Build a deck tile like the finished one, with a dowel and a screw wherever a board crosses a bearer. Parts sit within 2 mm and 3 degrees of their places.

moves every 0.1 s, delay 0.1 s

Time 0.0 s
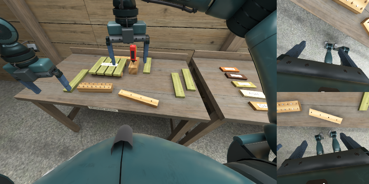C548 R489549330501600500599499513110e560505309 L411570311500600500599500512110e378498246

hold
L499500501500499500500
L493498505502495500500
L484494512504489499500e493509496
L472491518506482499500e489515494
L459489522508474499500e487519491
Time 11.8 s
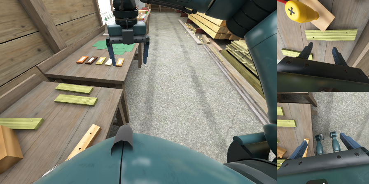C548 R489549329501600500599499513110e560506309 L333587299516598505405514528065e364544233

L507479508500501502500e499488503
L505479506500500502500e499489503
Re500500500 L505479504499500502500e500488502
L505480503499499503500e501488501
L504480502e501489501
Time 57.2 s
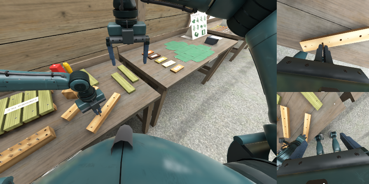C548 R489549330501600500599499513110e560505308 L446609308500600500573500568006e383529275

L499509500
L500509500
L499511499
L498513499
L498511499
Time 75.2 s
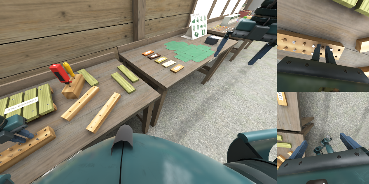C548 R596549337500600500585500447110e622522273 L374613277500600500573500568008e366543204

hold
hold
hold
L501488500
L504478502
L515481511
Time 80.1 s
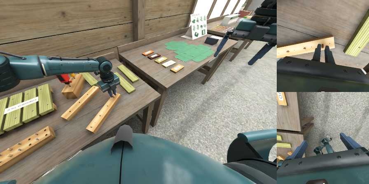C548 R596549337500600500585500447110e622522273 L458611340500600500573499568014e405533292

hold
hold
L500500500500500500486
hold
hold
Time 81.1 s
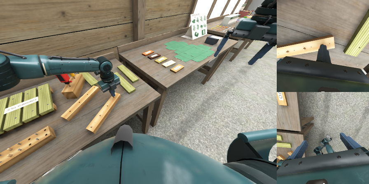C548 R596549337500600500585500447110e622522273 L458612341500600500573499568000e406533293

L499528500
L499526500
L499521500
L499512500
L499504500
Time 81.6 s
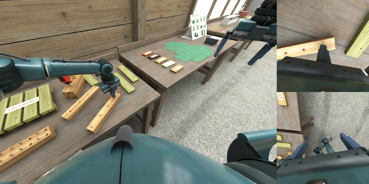C547 R596549338500600501585500447110e622523273 L458614341500600501573499568000e406535294

L500502500
hold
L500502500
hold
L499501499500500500520
L494496495
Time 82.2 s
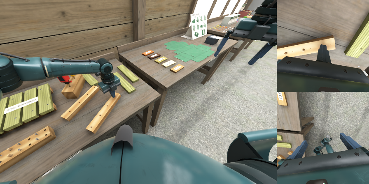C548 R596549337500600500585500447110e622522273 L458614340500600500573500568000e406534293

L486490490
L477489483e477488486
L468493476
L462496471
L458497468
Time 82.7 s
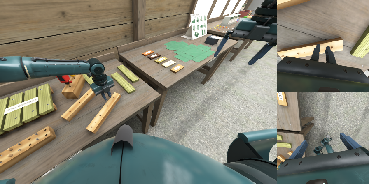C548 R596549337500600500585500447110e622522273 L449611333500600500573500568020e395531286

L456497467
L456497467e465496459
L456498466e469497457
L457497466
L457497466
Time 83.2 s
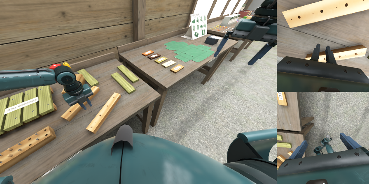C548 R596549337500600500585500447110e622523272 L425609315501600501573499568020e375529264

L456498466499500501500
L456498466
L456497466
L456497466499500500500
L456497467
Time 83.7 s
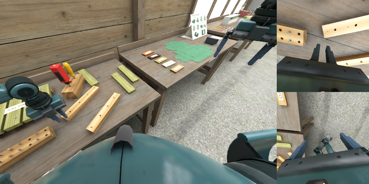C548 R596549337500600500585500447110e622523273 L400607295500600501573499568020e363536228

L457497466
L457497466
L457498467e510520453
L458498467
L465499472
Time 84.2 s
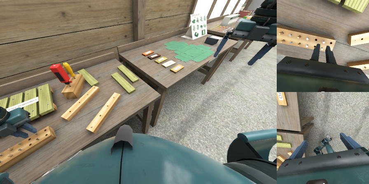C548 R596549337500600500585500447110e622523273 L378606278500600500573500568020e366544205

L472501478
L479504484
L484506488
L491505494
hold
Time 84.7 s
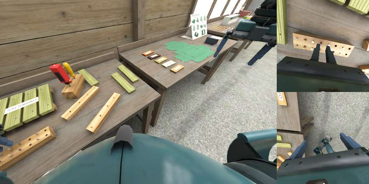C548 R596549337500600500585500447110e623523272 L364607267500600500573500568020e371548192

L500500500
hold
hold
hold
L500506500
L500512500
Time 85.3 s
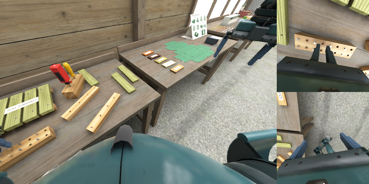C548 R596549337500600500585500447110e622523272 L363607267500600500573500568020e371548192

L500513500
L500511500
L500507500501500500500
hold
hold
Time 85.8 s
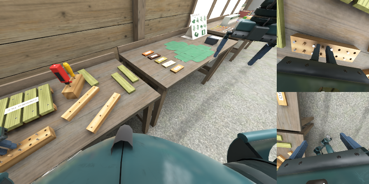C548 R596549337500600500585500447110e623523272 L363613266500600501573500568020e371548192

hold
L500500500500500500480
hold
hold
hold
hold
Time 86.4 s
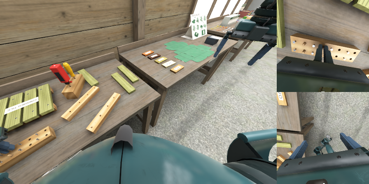C548 R596549337500600500585500447110e622523272 L363613266500600501573500568007e371548192

hold
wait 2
L500489500e501504499
L502479503e500503501
L508481514e495499511
L515489527
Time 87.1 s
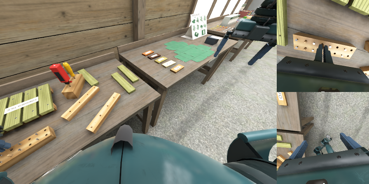C548 R596549337500600500585500447110e622523273 L364607268500600501573500568006e371548192

L522496538
L526499544
L526500546
L527500547
L527501546
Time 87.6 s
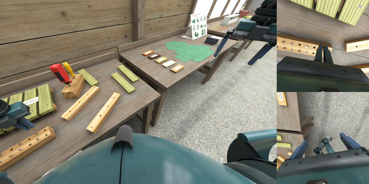C548 R596549337500600500585500447110e622522273 L376605289500600500573500568006e364540213

L527501546
L527501547e508482556
L527500547
L527499547
L527501546
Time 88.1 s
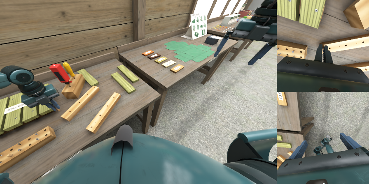C548 R596549337500600500585500447110e622522273 L391606315500600500573500568006e366531244

L527501546
L527500546
L527500546e530499545
L527501546e533501542
L527501545e536505540
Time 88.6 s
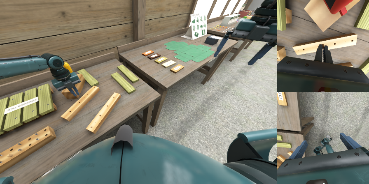C548 R596549337500600500585500447110e622523273 L407607342500600500573500568006e383530275

L526501543e537508535
L522501537e536509531
L517503529
L512505522
L508507515
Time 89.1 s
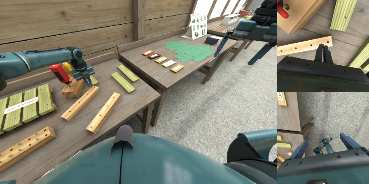C548 R596549337500600500585500447110e622522272 L418607360500600500573500568006e399534289

L504505508
hold
L500500500
hold
hold
hold
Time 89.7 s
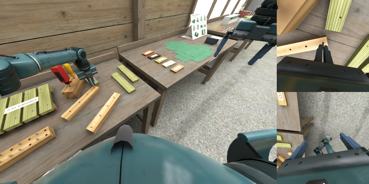C548 R596549337500600500585500447110e622522273 L419609363500600500573500568006e404536292

hold
L499503501
L499507502
L500509502
L500510500
L500513499
L500515499
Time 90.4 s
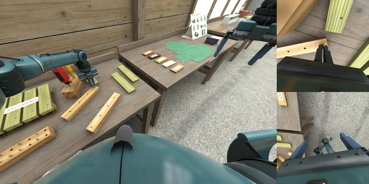C548 R596549337500600500585500447110e622522273 L419613363500600500573500568006e405538292

L500515499
hold
hold
L500506499499500500510
L500501500499500500508
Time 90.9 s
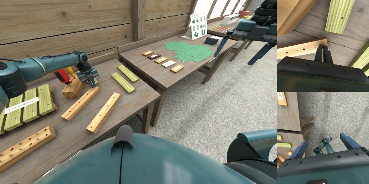C548 R596549337500600500585500447110e622523273 L419614364500600500573500568008e405540293

L500493500
L500484501
L500489500
L500497500
hold
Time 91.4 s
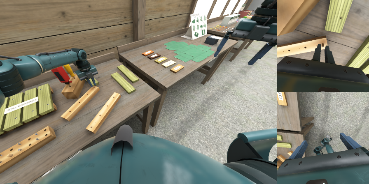C548 R596549337500600500585500447110e622522273 L419611363500600500573500568014e405538292

hold
L500500500500500500486
hold
L500500500
hold
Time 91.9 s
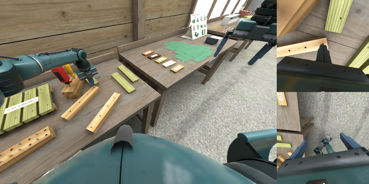C548 R596549337500600500585500447110e622522273 L419611363500600500573500568000e405538292

L500501500
L500510500
L500519500e505507503
L500524500
L500532500
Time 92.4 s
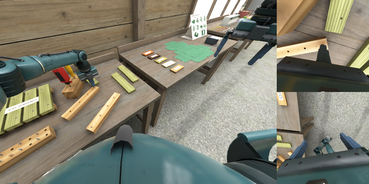C547 R596549338500600501585500447110e622523273 L419613364500600500573500569000e405539293

L500529500
L500524500
L500513500
L500504500
L500502500
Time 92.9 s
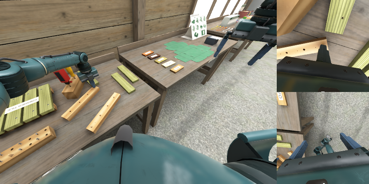C547 R596549337500600500585500447110e622523273 L419614364500600500573500568000e406540293

L500501500
hold
hold
L497495494500500500520
L493490486
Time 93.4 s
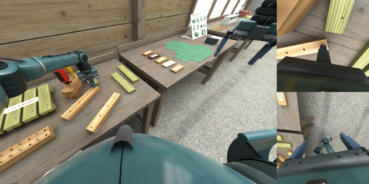C548 R596549337500600500585500447110e622522273 L419614363500600500573500568000e405539293

L487489477
L483493468
L479496459e460485467
L477497454e462486465
L477497453e464490461
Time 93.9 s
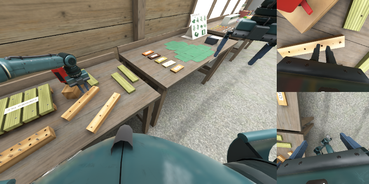C548 R596549337500600500585500447110e622523272 L410610346500600500573500568020e389533281

L477497453e467494458
L476497453e470497456
L476497453e473501454
L477497453e476502451
L477498452e480505450
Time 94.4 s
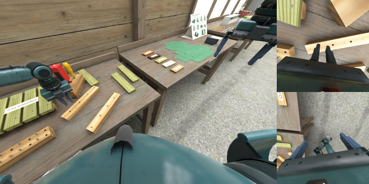C548 R596549337500600500585500447110e622522273 L398608321500600501573499568020e372530257

L476497452e484508449
L476497453
L476497453
L476497453499500500500
L476497452
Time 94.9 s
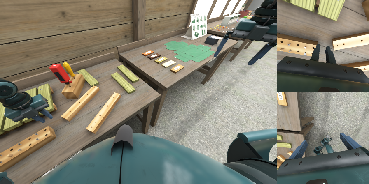C548 R596549337500600500585500447110e622522273 L384606292500600501573500568020e363538221

L477498452
L477498453
L478498456e516522451
L482499462
L486501470
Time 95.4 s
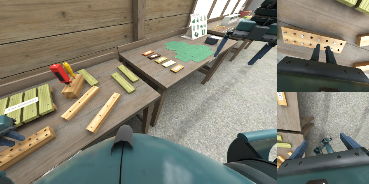C548 R596549337500600500585500447110e622523273 L372605268500600501573499568020e370549193

L489504478499500500500
L491506484
L495504491
hold
hold
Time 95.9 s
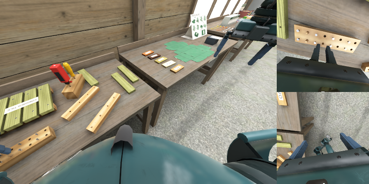C548 R596549337500600500585500447110e622523273 L368607261500600500573500568020e374551186

hold
hold
L500507500
L500513500501500500500e501502499
L500514500e501503499
L500511500e500501501
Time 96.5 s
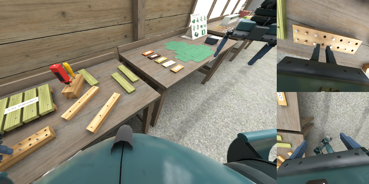C548 R596549337500600500585500447110e622523272 L368610261500600501573500568020e374551186

L500507500e500501501
hold
hold
hold
L500500500500500500480
hold
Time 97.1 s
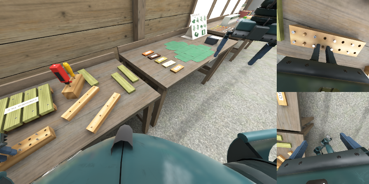C548 R596549337500600500585500447110e622523273 L369613261500600501573499568020e374551186

hold
hold
hold
hold
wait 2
L500489500
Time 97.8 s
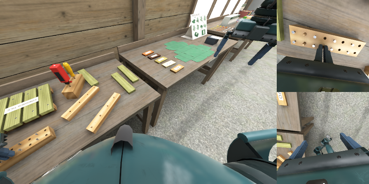C548 R596549337500600500585500447110e622523273 L369613261500600501573499568006e374551186

L501479502
L506475512
L512477525499500500500
L518485536
L522494543
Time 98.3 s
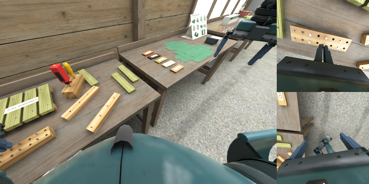C548 R596549337500600500585500447110e622523273 L372602268500600500573500568006e371549191

L524498546
L524499546
L524500546
L524500546501500500500
L524500546e503480554
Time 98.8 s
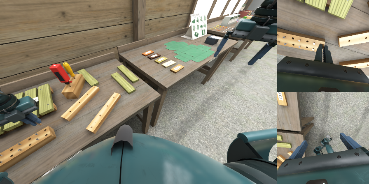C548 R596549337500600500585500447110e622523273 L385602293500600499573501568006e363538219

L523500546e507481553
L523499546e511484551
L524500545e515487550
L524500546
L524500546
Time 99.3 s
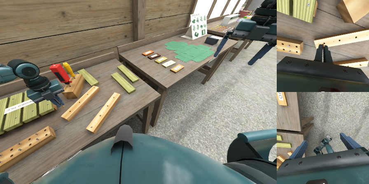C548 R596549337500600500585500447110e622523273 L398602318500600499573500568006e368529249

L524501545
L523503544
L522508542
L520513538e529506535
L513517525
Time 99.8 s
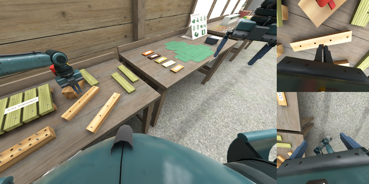C548 R596549337500600500585500447110e622523272 L410604342500600499573500568006e382529273

L506517513
L501511505
hold
hold
hold
hold
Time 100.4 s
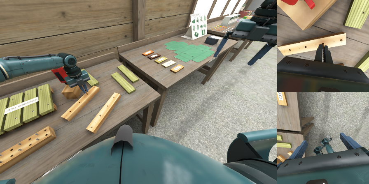C548 R596549337500600500585500447110e622523273 L413610347500600500573500568006e388532280

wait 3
L500503500
L500506500
L500508500
L500509500
L500513499
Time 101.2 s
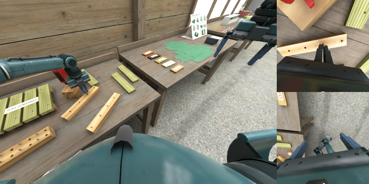C548 R596549337500600500585500447110e622523272 L413612347500600500573500568006e388533280

L499515498501500500500
L499513498
L499511498
hold
hold
L499506499499500500510
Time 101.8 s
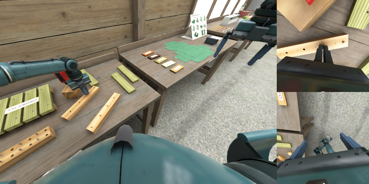C547 R596549337500600500585500447110e622523273 L412614347500600501573499568006e388535281

L500501500499500500508
L500494500
L500485501
L500488500
hold
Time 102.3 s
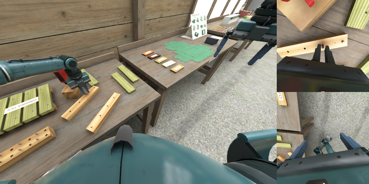C548 R596549337500600500585500447110e622523273 L412611347500600501573499568014e388533280

hold
hold
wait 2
L500500500500500500486
hold
hold
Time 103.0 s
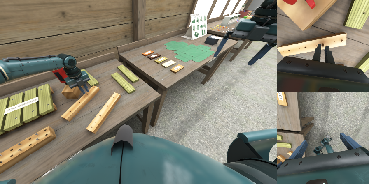C548 R596549337500600500585500447110e622523272 L412611347500600500573499568009e388533280

hold
L500505500
L500514500e503503503
L500521500
L500527500
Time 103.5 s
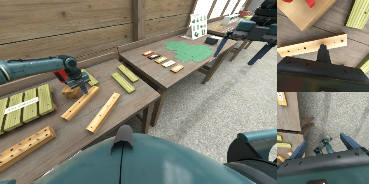C548 R596549337500600500585500447110e622523273 L412612347500600501573499569000e388534280

L500529500
L500525500
L500518500
L500508500
L500503500
